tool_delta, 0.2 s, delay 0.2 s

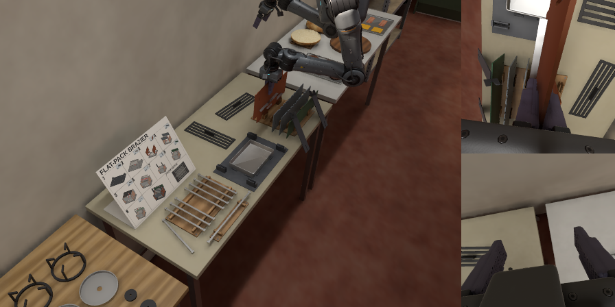R 167 1044 2165, -33 92 22, 56 0 83, 94. L 178 1105 1576, -2 100 2, -84 -3 54, 7. Base. Camera 1389, 0 69 72, 100 0 0

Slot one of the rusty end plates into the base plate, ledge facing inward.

R500500500 L600491513500501461493 B500500500
